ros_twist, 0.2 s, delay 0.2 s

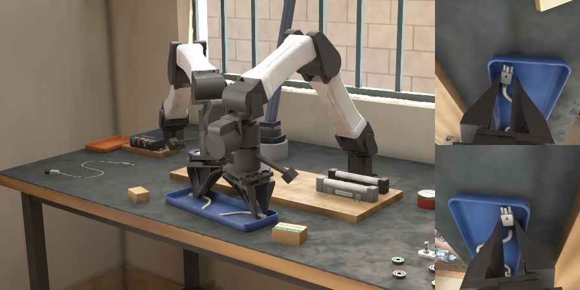R 419 52 819, 17 13 -98, -99 2 -17, 22. L 468 251 822, -13 -6 -99, 90 -42 -9, 22. Camera 1721 1017 1350, -79 -55 -25, -57 82 -3

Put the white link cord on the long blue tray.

right_twist: {linear: {x: -0.010, y: -0.040, z: 0.088}, angular: {x: -0.09, y: -0.08, z: -0.03}}
right_gripper: {position: 0.021}
left_twist: {linear: {x: -0.019, y: 0.019, z: 0.123}, angular: {x: -0.01, y: 0.00, z: -0.04}}
left_gripper: {position: 0.022}
